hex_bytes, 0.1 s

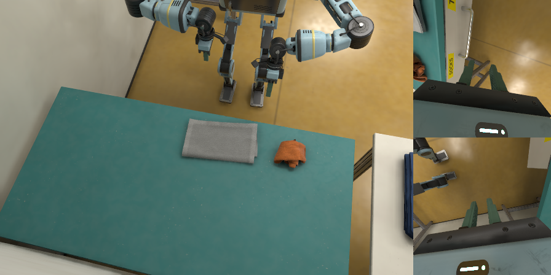R -50 1186 955, -2 100 -4, -21 -5 -98, 22. L 225 1272 813, -10 89 -44, 19 45 87, 35. Base. Camera 2106, -4 91 42, 100 4 0

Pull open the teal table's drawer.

800800800800800800CCC83D7C68F38DD7FF813A7B800800800
